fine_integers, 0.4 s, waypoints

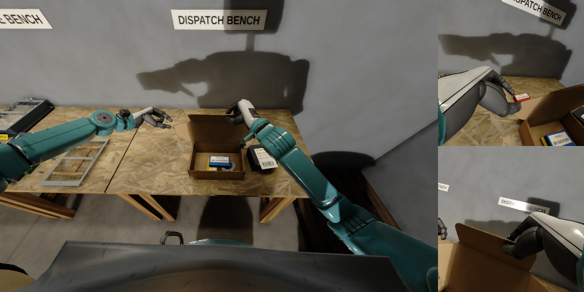R 526 -14 293, 51 58 -63, 77 2 63, 0, tips 16 36 124, 18 49 124, 6 50 70. L 557 238 217, 7 -82 -57, -100 -8 0, 11, tips 15 -29 124, 16 -66 125, 6 -44 74. Base. Head 2 51. Camera 97 3 644, 63 3 -78, 4 -100 0
52627,-1403,29326,17197,22081,13214,0,1593,3615,12398,1840,4914,12362,595,4951,6976,55670,23842,21731,17200,-15804,8977,1089,1472,-2863,12398,1573,-6552,12482,635,-4351,7441,0,0,0,414,8947

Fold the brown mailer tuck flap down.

51648,-1451,27519,14204,20383,14769,0,1689,5215,11847,1921,4044,11969,601,4846,6796,55755,23841,21701,17205,-15801,8971,1109,1452,-2849,12398,1564,-6576,12482,630,-4348,7491,1,1,0,417,8946
